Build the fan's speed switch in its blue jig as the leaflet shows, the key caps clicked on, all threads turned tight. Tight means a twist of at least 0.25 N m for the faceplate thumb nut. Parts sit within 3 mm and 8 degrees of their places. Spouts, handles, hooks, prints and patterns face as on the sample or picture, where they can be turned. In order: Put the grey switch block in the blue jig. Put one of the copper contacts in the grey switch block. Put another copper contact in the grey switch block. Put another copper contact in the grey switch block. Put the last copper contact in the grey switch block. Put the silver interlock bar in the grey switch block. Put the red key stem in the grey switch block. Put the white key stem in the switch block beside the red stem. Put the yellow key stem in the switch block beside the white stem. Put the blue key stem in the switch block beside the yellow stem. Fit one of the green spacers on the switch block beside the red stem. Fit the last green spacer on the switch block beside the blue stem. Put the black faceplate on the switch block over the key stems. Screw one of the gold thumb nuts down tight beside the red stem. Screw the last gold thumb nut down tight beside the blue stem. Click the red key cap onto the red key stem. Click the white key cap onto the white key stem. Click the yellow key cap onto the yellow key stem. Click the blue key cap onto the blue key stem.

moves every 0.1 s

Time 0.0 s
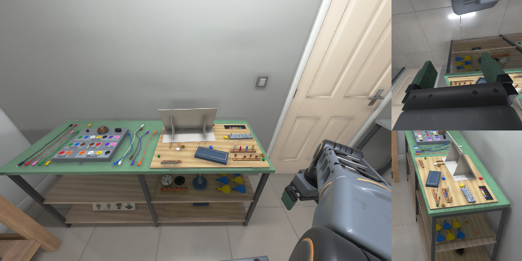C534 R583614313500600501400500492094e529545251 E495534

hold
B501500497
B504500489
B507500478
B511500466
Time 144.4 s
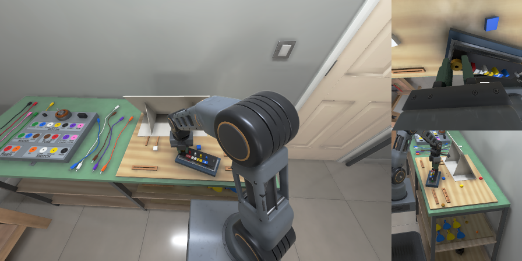C550 R484648343499600500600501506023e522546288 E502550

R500500500500524500500
R500500500500547500500
R500500500500557500500
R500500500500558500500
R500500500500559499500
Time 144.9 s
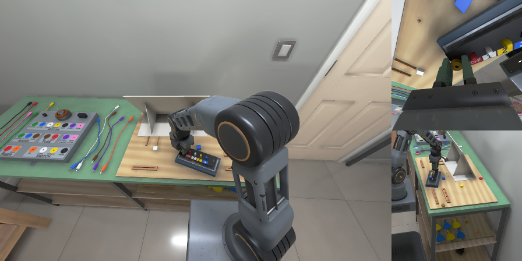C550 R484648343499600500570501428023e522546288 E502550

R500500500500558499500
R500500500500558500500
R500500500500558500500
R500500500500558500500
R500500500500558500500
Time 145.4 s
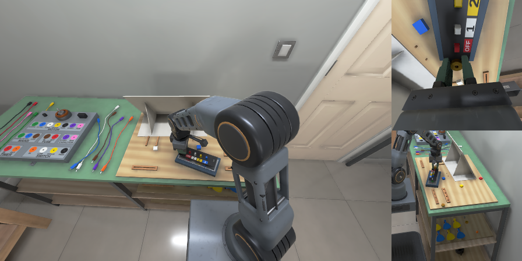C550 R484648343499600501472500404023e522546288 E502550

R500500500499558500500
R500500500499558500500
R500500499500559500500
R500500499500558499500
R500500499499558500500
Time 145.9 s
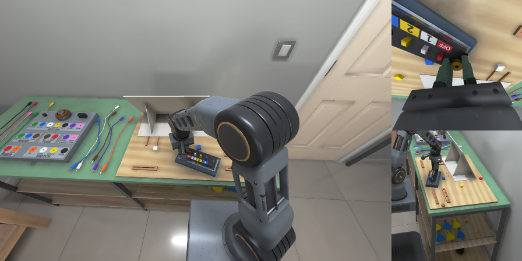C550 R484648343499600501403500477023e522546288 E502550

R500500500499558500500
R500500500500558500500
R500500500500559500500
R500500500500559500500
R500500500500558500500
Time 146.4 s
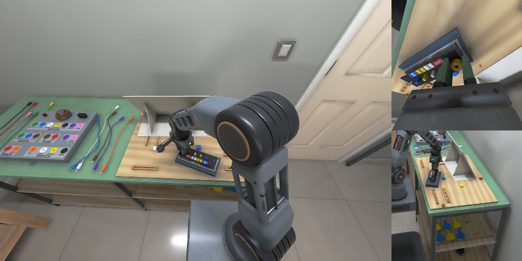C550 R484648343499600500432499574023e522546288 E502550

R500500500500558500500
R500500500500558499500
R500500500500558499500
R500500500500558500500
R500501500500558500500
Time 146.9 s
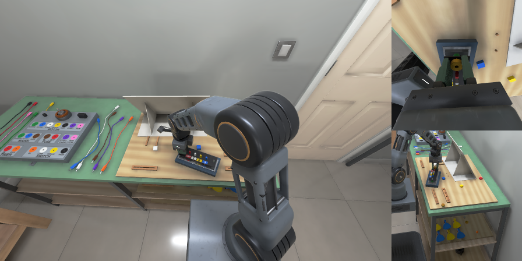C550 R484648343499600500530500595023e522546288 E502550

R500501500500554500510
R500500500500535500506
R500500500500514500500
hold
hold
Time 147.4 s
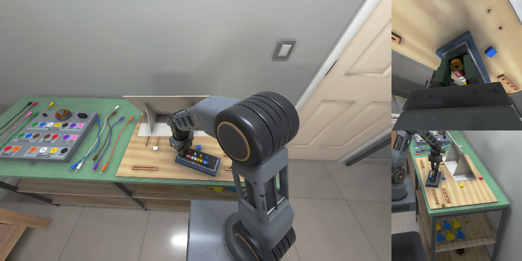C550 R484648343499600500567500574029e522546288 E502550

hold
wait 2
R499495501500477500500
R499491501500453500500
R500492501500442500500
R501497500500442500500
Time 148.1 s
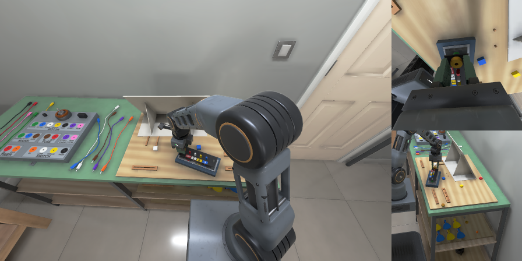C550 R484645343499600501519500598029e523545287 E502550

R500500500499442500500
R500501500499442500500
R500501500500442500500
R500500500500442501500
R500499500500442501500
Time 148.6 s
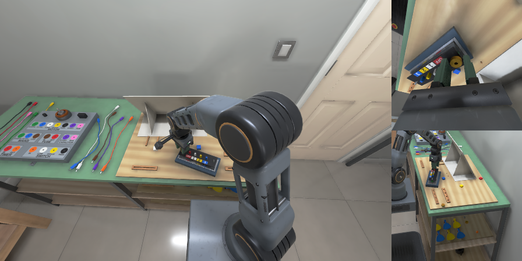C550 R484645343499600500424499565029e523545287 E502550

R500500500500442500500
R501500500500442500500
R500500500500442500500
R500500500500441500500
R500500500500442500500
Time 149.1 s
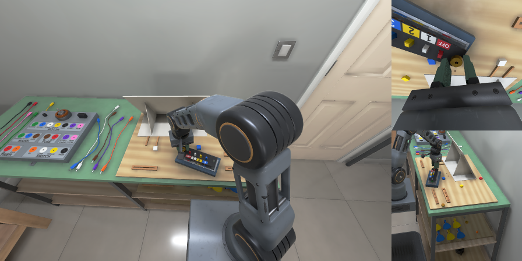C550 R484645343499600500406500466029e523545287 E502550

R500500500500442500500
R500500500500442500500
R500500500500441500500
R500500500500442500500
R500500500500442500500
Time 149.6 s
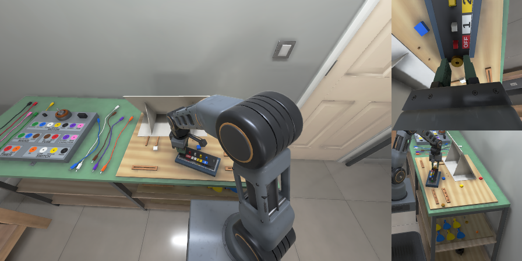C550 R484645343499600500484500401029e523545287 E502550

R500500500500442500500
R500500500500442500500
R500500500500442500500
R500500500500442500500
R501501500499442500500
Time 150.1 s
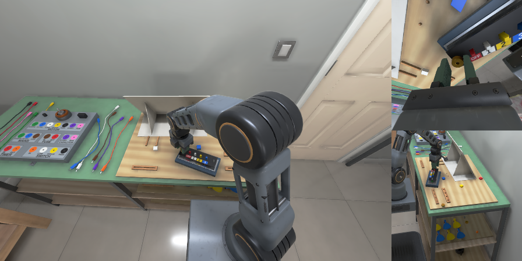C550 R484645343499600501578501438029e523545287 E502550

R501505500499442500500
R500509500500446501471
R500507500500465501500
hold
R500500500500498500500
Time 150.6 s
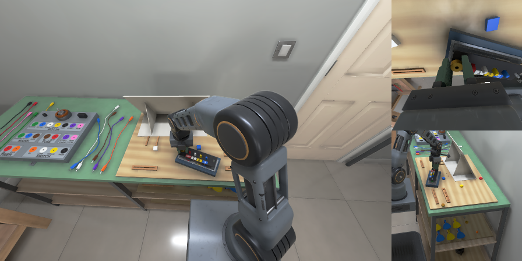C550 R484648343499600500600501506023e522546288 E502550

hold
hold
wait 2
R500500500500522500500
R500500500500544500500
R500500500500553500500
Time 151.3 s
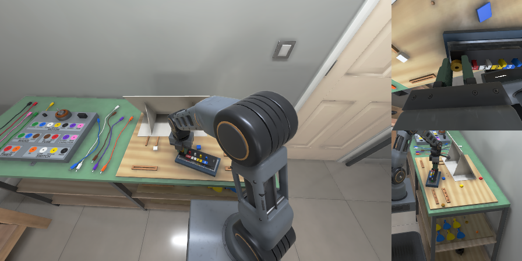C550 R484648343499600500597501476023e522546288 E502550

R500500500500554499500
R499500500500554499500
R499500500500554499500
R500500500500554500500
R500500500500554500500
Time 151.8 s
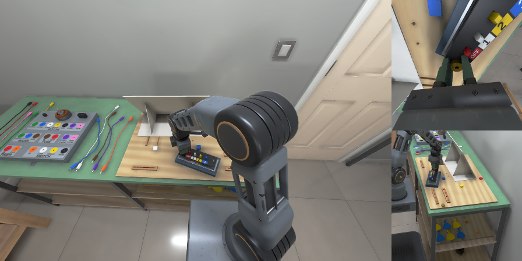C550 R484648343499600500524501403023e522546288 E502550

R500500500500554500500
R500500500500554500500
R499500501500554500500
R499500501500554500500
R500500501500554500500
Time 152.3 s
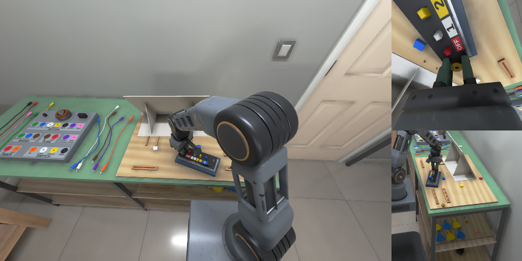C550 R484648343499600501433500426023e522546288 E502550

R500500501500554500500
R500500501500554500500
R500500501500554500500
R500500501500554499500
R500500501500554499500
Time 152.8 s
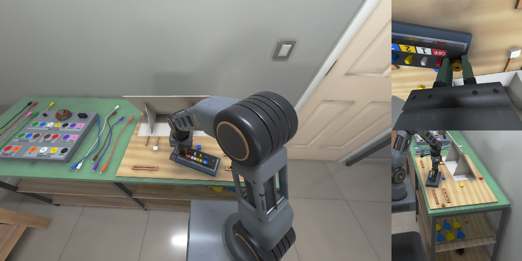C550 R484648343499600500401499515023e522546288 E502550

R500500501500554500500
R501500501500554500500
R501500501500554499500
R501500500500554499500
R501500500500554500500
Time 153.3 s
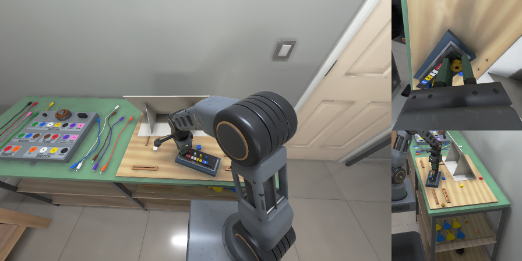C550 R484648343499600500457500590023e522546288 E502550

R501500500500554500500
R501500500500554500500
R501500500500554500500
R501500500500554500500
R500500500500550500510
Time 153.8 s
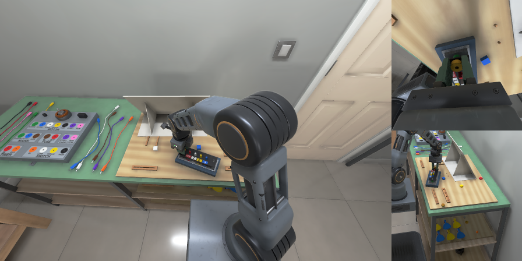C550 R484648343499600500551500586023e522546288 E502550

R500500499500532500506
R500500499500513500500
hold
hold
hold
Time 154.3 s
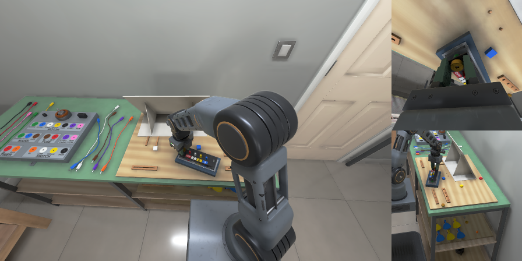C550 R484648343499600500567500574029e522546288 E502550

hold
hold
R500494500500476500500
R500489500500452500500
R500491500500441500500
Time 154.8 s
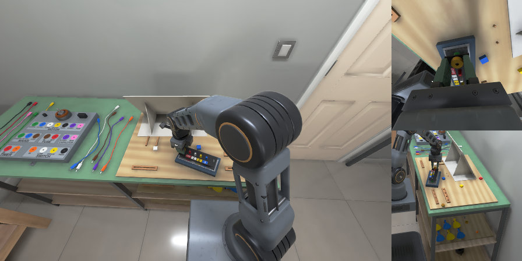C550 R484645343499600501529500596029e522546287 E502550

R501497500500440500500
R500500500500440500500
R500500500500440500500
R500500500500440500500
R500500500499440500500
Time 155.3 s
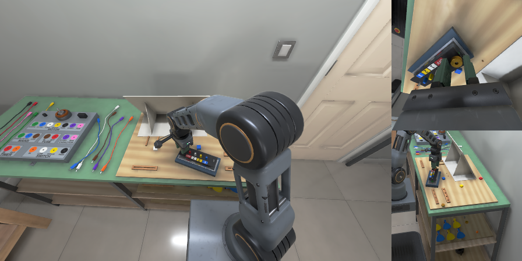C550 R484645343499600501428499569029e523545287 E502550

R500500500499440500500
R500500500500440500500
R501500500500440501500
R501500500500440501500
R500500501500440500500
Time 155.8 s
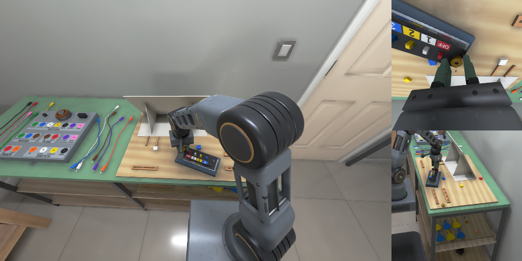C550 R484645343499600500405499468029e523545287 E502550

R500500500500440500500
R500500500500440500500
R500500500500440500500
R500500500500440500500
R500500500500440500500
